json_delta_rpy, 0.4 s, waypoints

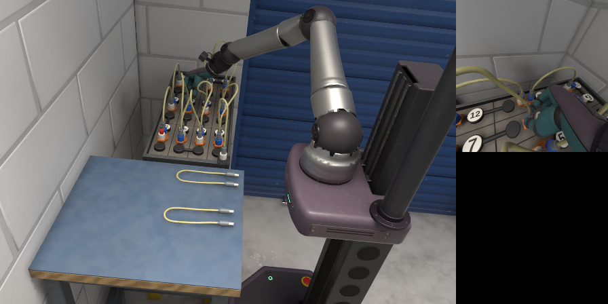R 478 -484 70, 23 35 -91, 76 -65 -5, 2, tips 15 34 124, 16 58 125, 6 45 63, -10 43 56, -22 42 51. Base. Camera 332 763 792, -2 -79 -61, -100 -5 9

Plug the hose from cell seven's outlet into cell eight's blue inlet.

{"arm": {"position": {"x": 0.0, "y": 0.0, "z": -4.0}, "rotation": {"roll": 0.2, "pitch": 0.2, "yaw": 0.1}, "grip": 0.00, "thumb": {"thumb_x": 2.0, "thumb_y": 18.1, "thumb_z": -6.1}, "index": {"index_x": 2.8, "index_y": -16.6, "index_z": -6.8}, "middle": {"middle_x": 0.0, "middle_y": 0.0, "middle_z": -0.1}, "ring": {"ring_x": -0.1, "ring_y": 0.2, "ring_z": -0.1}, "little": {"little_x": 0.3, "little_y": 0.0, "little_z": -0.1}}}
